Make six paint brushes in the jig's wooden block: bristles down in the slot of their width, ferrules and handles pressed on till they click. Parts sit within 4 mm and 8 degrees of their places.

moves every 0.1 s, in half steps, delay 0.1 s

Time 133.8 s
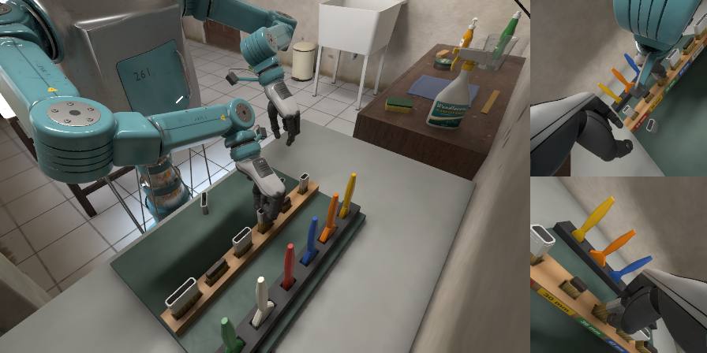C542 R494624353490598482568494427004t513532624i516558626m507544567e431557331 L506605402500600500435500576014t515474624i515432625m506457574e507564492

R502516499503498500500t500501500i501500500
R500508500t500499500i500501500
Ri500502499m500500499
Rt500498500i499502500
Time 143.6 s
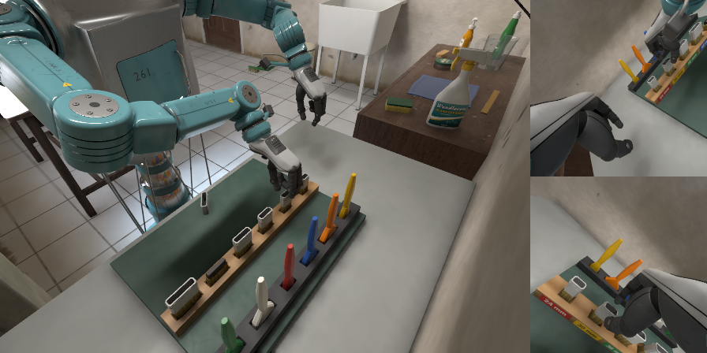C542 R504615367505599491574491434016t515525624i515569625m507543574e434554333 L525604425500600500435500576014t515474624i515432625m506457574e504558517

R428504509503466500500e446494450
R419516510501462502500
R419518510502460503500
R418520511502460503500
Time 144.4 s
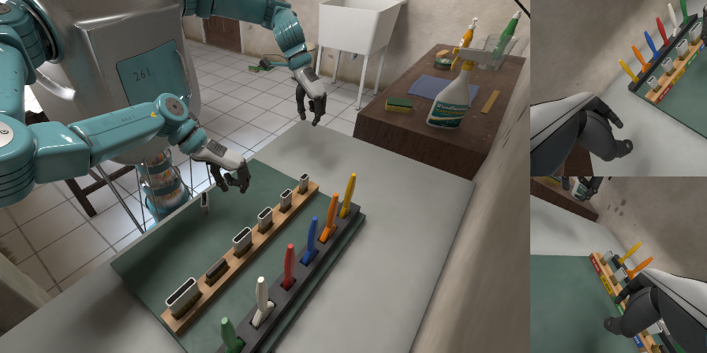C542 R471620372507600497598493482016t515525624i515569625m507543574e406553315 L525604425500600500435500576014t515474624i515432625m506457574e504558517

R425518511504462502500
R437514507501468502500
R453512506501476502500
R473508504
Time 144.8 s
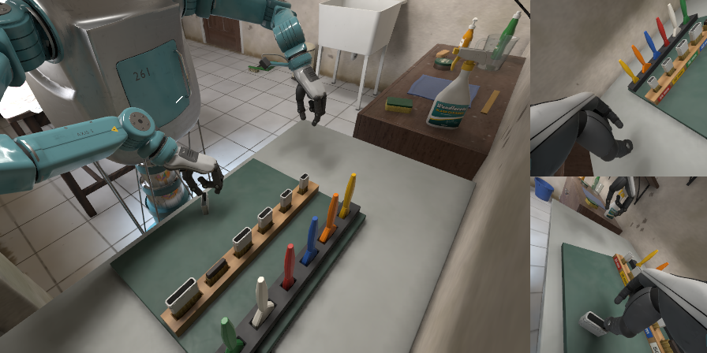C542 R456623374506600500600494507016t515525624i515569625m507543574e392553311 L525604425500600500435500576014t515474624i515432625m506457574e504558517

hold
R500500500500500500500
hold
R502502499
R503516500
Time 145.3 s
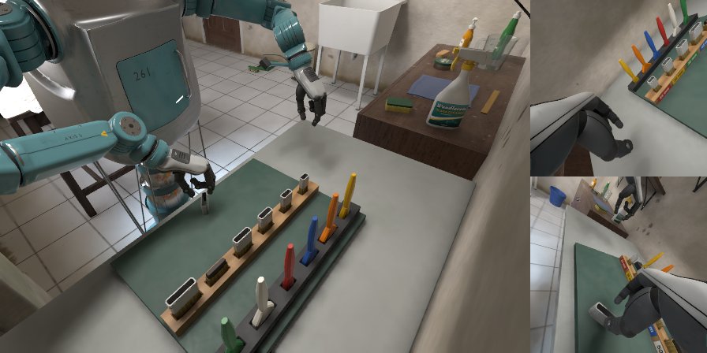C542 R454624374506600501599494511016t515525624i515569625m507543574e391553311 L525604425500600500435500576014t515474624i515432625m506457574e504558516

R506532501
R506538501e513516505
R506532501499500498500t500503500i499499500
R503520500t500505500i499496500
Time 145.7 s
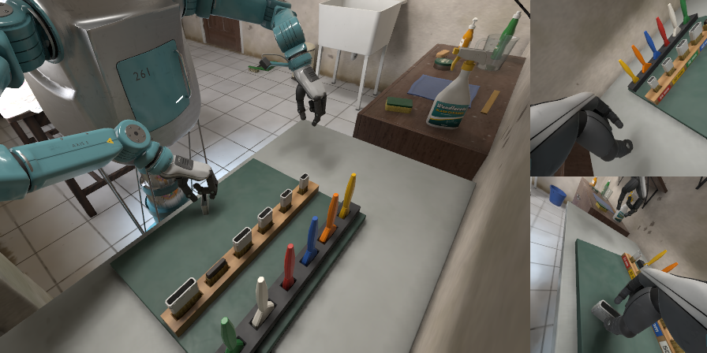C542 R455630374506600501599494510016t515525624i515569625m507543574e393556312 L525604425500600500435500576014t515474624i515432625m506457574e504558516

R500512500i500496500
Rt500504500i500495500
Rt500504500i500495500
Rt500504500i500496500
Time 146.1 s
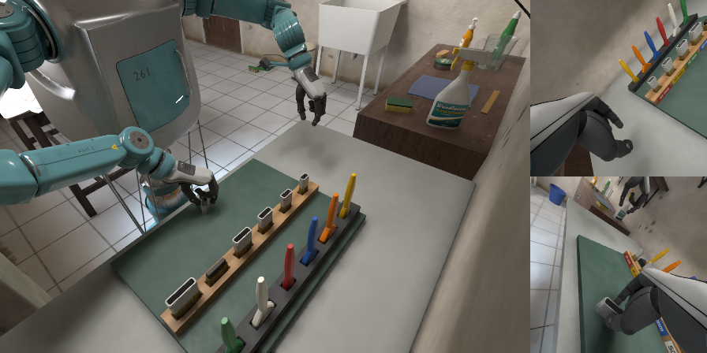C542 R455633374506600501599493511009t515530624i515564625m507543574e393557313 L525604425500600500435500576014t515474624i515432625m506457574e504558516

Rt500504500i501495500
Rt500504500i501495500
Rt500500499i500499500
R500496500t501506498i501495498m500500499
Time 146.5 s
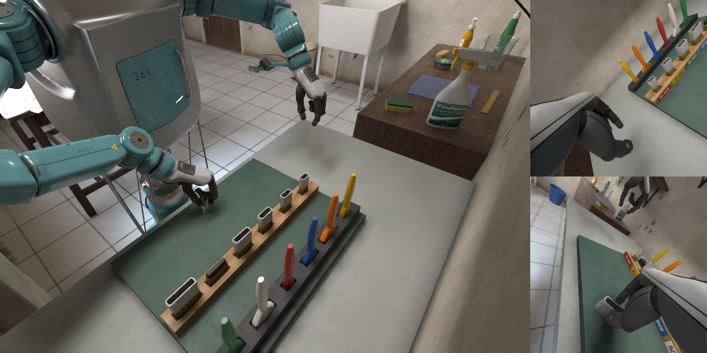C542 R455632374506600501599493511004t515533625i516560626m507543574e393557313 L525604425500600500435500576014t515474624i515432625m506457574e504558516

R499482496500502500500t501512496i501489496m500500497
R502466486500506500500t501515495i502486495
R511464463500516500500m500500497
R516470443500526500500t501514495i502486495m500500497
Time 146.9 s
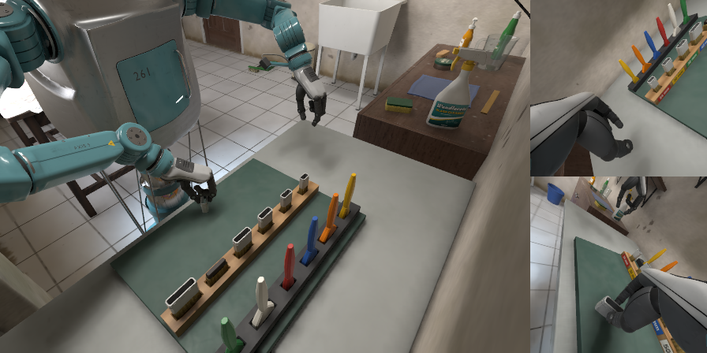C542 R456628372506600501600494507002t515535624i516559625m507543571e391554311 L525604425500600500435500576014t515474624i515432625m506457574e504558517

R520474427500534500500m500500497
R523476421500538500500m500500497e481476494
R524478420500538500500e487476495
R523478421500536500500m500500497
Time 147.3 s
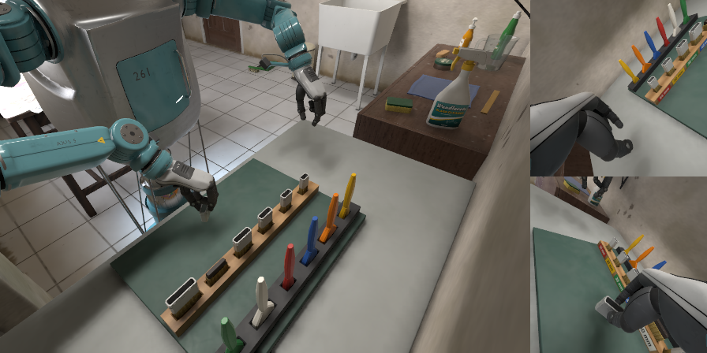C542 R460622356506600499598494482002t515535624i516559625m507543568e386549310 L525604425500600500435500576014t515474624i515432625m506457574e504558516

R523478421500538500500
R522478419500538500500t502514496m500500497
R522478419500538500500
R523478421498536501500
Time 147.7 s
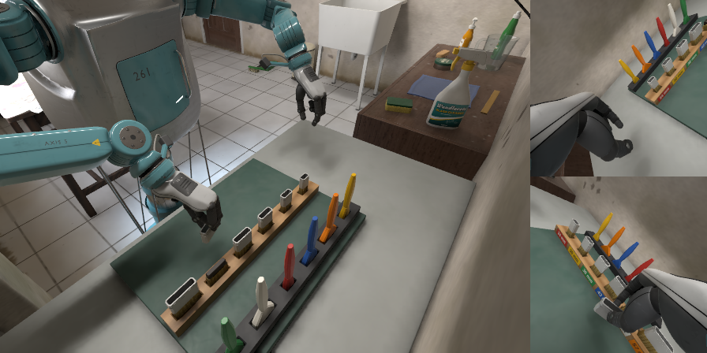C542 R465618339506600498589494456002t515535624i516559625m507544565e384546310 L525604425500600500435500576014t515474624i515432625m506457574e504558517

R521482429498532501500m500501498
R518488441500528500500
R512504458499520498500e513496501
R507516475499512498500
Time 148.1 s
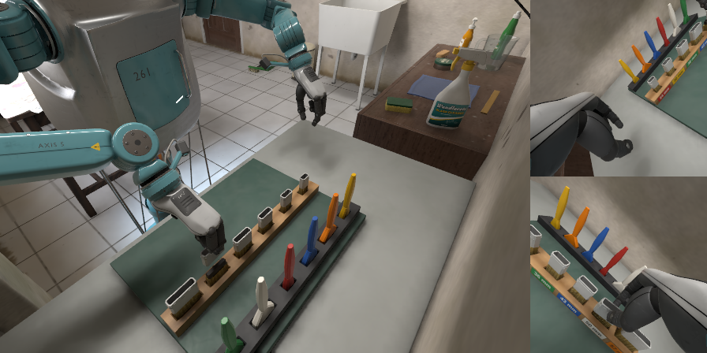C542 R469615325505600497577494437002t515535624i516559625m507544563e386545309 L525604425500600500435500576014t515474624i515432625m506457574e504558516

R502516489
R500506497
hold
hold
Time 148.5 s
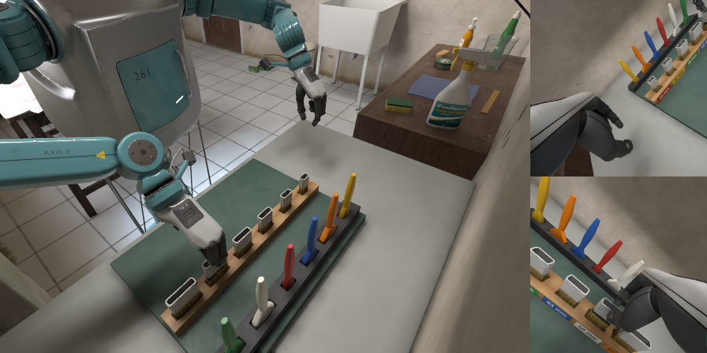C542 R470617323505600497575494434002t515535624i516559625m507545563e387545310 L525604425500600500435500576014t515474624i515432625m506457574e504558516

hold
R499498498505502497500
R498496497508502494500
R496500498507502495500
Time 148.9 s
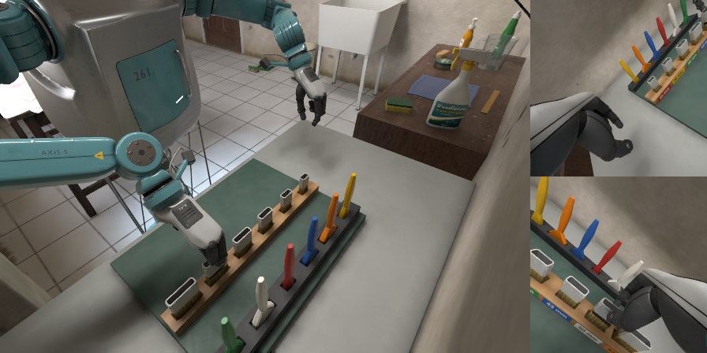C542 R470616323507600500574494433002t515535624i516559625m507545563e385545309 L525604425500600500435500576014t515474624i515432625m506457574e504558516

R497506500
R500510500
R502510499
R500508500
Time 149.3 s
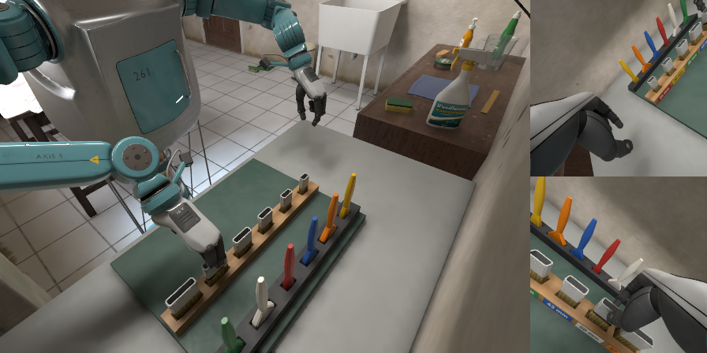C542 R470618323508600501574495433002t515535624i516559625m507545563e385546310 L525604425500600500435500576014t515474624i515432625m506457574e504558516

hold
hold
hold
R501508502t504525490i505475489m499500501
R500520500t506538479i508463478
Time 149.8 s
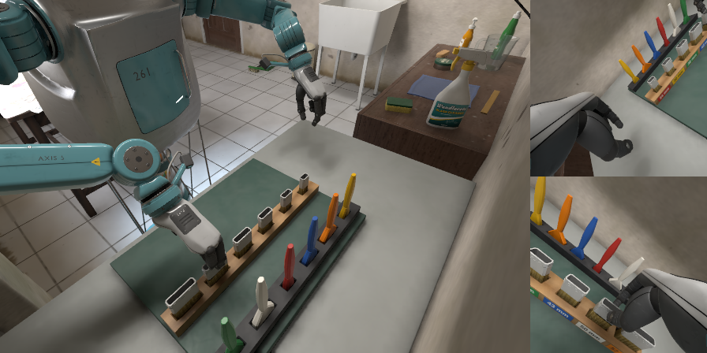C542 R470619323508600501574494433002t515535624i516559625m507545563e385546310 L525604425500600500435500576014t515474624i515432625m506457574e504558516

R500530500t507542475i509460474
R497540500501500502500t507542475i510459473
R499542498m500501500
R499534498t507541475
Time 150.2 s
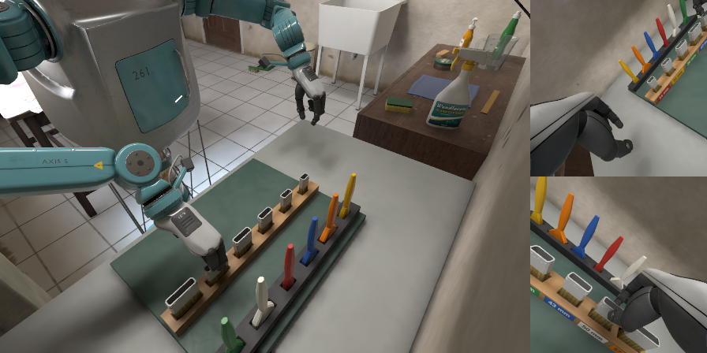C542 R470622323509600500574493433000t515537623i516559625m506545563e386548310 L525604425500600500435500576014t515474624i515432625m506457574e504558516

R497510500m500500499
R497492500t505532483i507467482
R499476498t501512496i502487496
R499464498t500499500i500501500m500500501
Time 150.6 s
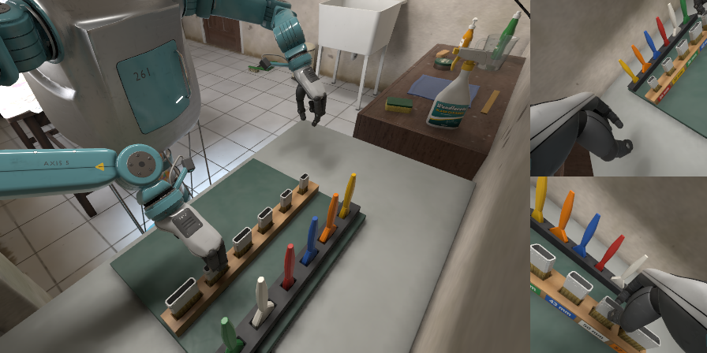C542 R470620323508600501574495433001t515536623i516560625m506545562e385547310 L526605424500600500435500576014t515474624i515432625m506457574e504558516

R500474500m500500501
hold
hold
Rt500502499
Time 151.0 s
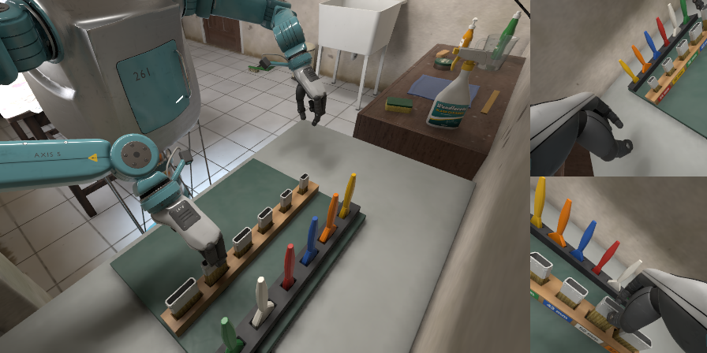C542 R470616323508600501574495433004t515534624i516562625m506545563e384546309 L525604424500600500435500576014t515474624i515432625m506457574e504558517

Rt501506499i501493498m500499510
R498510501499498498500t502515496i502484495m500499508
R498524501499498496500t503520493i504479492m500499503e500504500
R496526501499498496500t501509497i502491497m500501497
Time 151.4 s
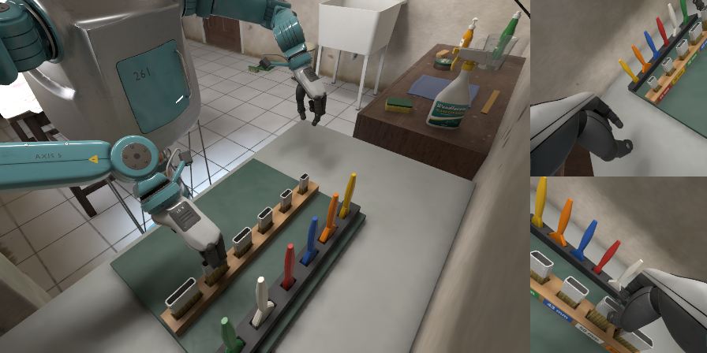C542 R469619323509600501574494433001t515536624i516560625m506544571e384546310 L525604425500600500435500576014t515474624i515432625m506457574e504558517

R498518501499498496500t500499500i500502500m500502496
R498512501t499498500i498503500m500501497
Rt500497500i499503500m500500498
Rt499497500i499503500
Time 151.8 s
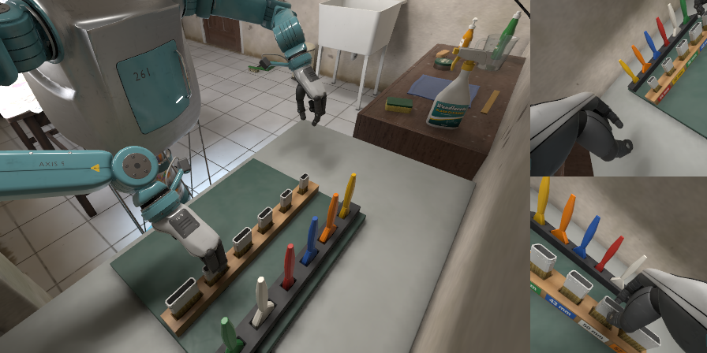C542 R469621323511599500575492434006t515533624i516563625m506545566e384547310 L525604425500600500435500576014t515474624i515432625m506457574e504558516

Rt500496500i500504500m500499499
R500500500t500495500m500499503
Ri500502500m500499505
R502492499t500497500
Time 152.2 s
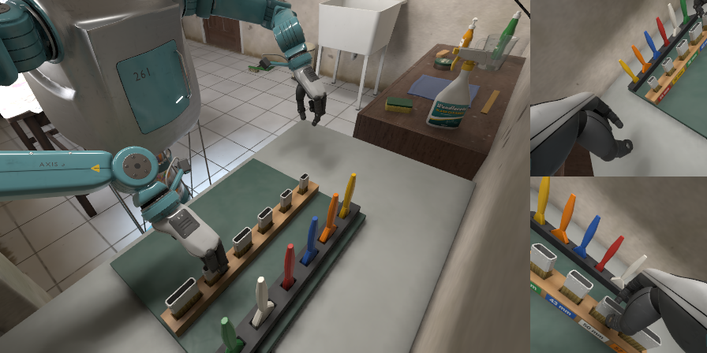C542 R469621323511599501575492434012t515528624i516567625m506543568e384547310 L525604425500600500435500576014t515474624i515432625m506457574e504558516

R503482500m500500505
R503470500m500499503
R503464498m500500502
R514454488m500501502
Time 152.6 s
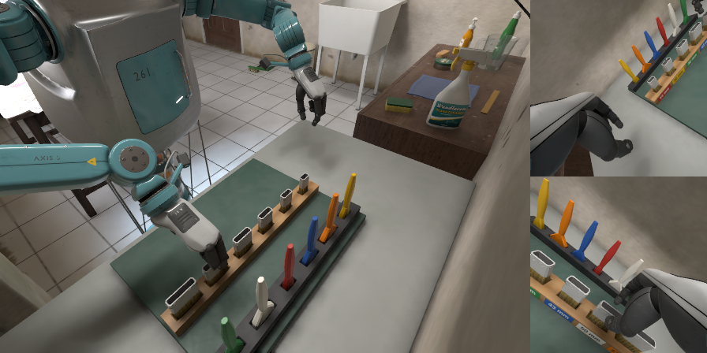C542 R470616323511599500575492434013t515527624i516567625m506543573e383545309 L525604425500600500435500576014t515474624i515432625m506457574e504558516

R530446477498502501500
R547440462497502502500
R560440453495502503500e543472502
R566442447493502505500e551470503
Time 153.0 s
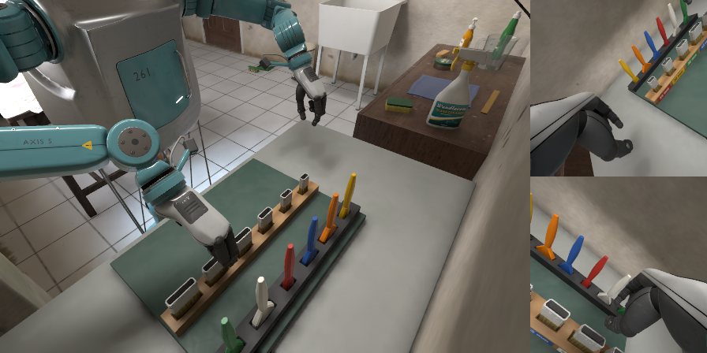C542 R479604315510600498574492433013t515527624i516567625m506544574e388541309 L525604425500600500435500576014t515474624i515432625m506457574e504558516

R567448446493502505500e553474507
R560468453
R549488461497502502500
R529502475
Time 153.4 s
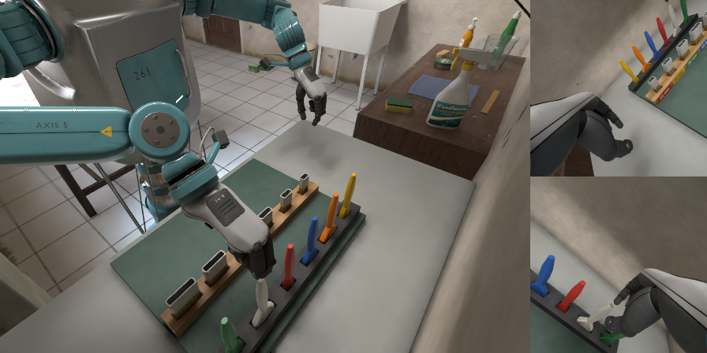C542 R491597305506600495574492433014t515527624i516567625m506544574e399537311 L525604425500600500435500576014t515474624i515432625m506457574e504558516

R512502489497500500500
hold
hold
hold
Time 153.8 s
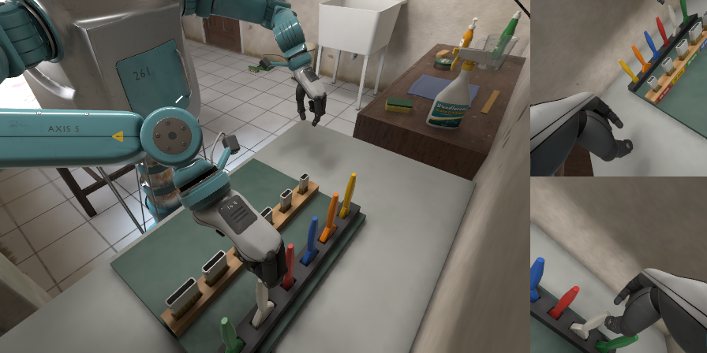C542 R493597304507600494574491433014t515527624i516567625m506544574e400537311 L525604425500600500435500576014t515474624i515432625m506457574e504558516

R500524500
R497544500
R497550500
R499540498t500501500i499498500
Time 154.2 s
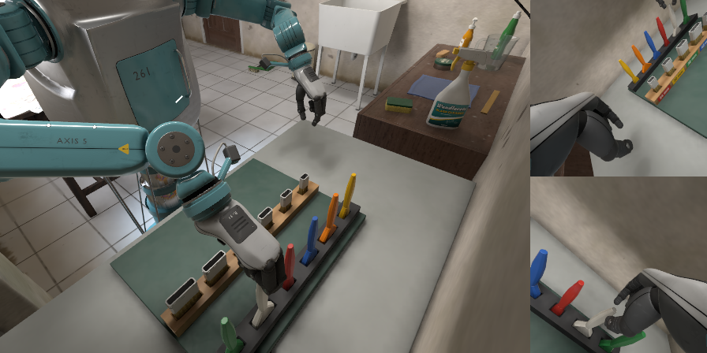C542 R492604304506600494574491433014t515527624i516567625m506544574e400541312 L525604425500600500435500576014t515474624i515432625m506457574e504558516

R500526500t501504500i500496500
R500512500i500496500
R500504500i500495500
Rt500503500i500496500
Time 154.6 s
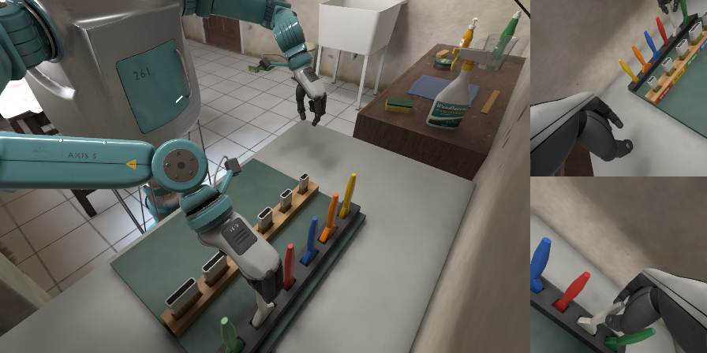C542 R493607304507600494574491433008t515531624i515563625m507544574e401542312 L525604425500600500435500576014t515474624i515432625m506457574e504558516

Ri500495500
Rt500503500i501495500
Rt500503500i501495500
Rt500499500i500499500
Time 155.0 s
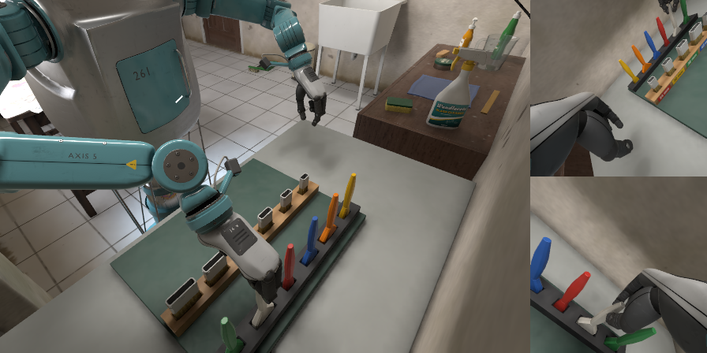C542 R493607304507600494574491433003t515533624i516558626m506544574e401542312 L525604425500600500435500576014t515474624i515432625m506457574e504558517

R500498500t500504499i500495498m500500499
R500490500t501511497i502489496m500500497
R500478500t502515495i503486494
R500470500m500500497e496480498
